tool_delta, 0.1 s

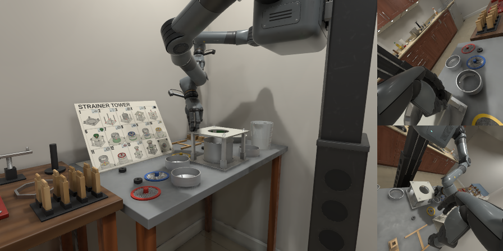R 70 -92 1300, 0 100 0, -15 0 -99, 63, tips 17 7 124, 27 86 125, 6 86 125, -13 40 67. L 16 154 954, 2 100 -1, -29 1 96, 21, tips 16 -29 123, 25 -66 124, 6 -66 124, -13 -42 56. Base. Camera 312, 0 15 99, 100 0 0

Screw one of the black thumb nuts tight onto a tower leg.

R500501500500500500499t500500500i500500500m500500500r500500500 L501499499502501537485t502485496i499509497m500509496r500500500 B500500500
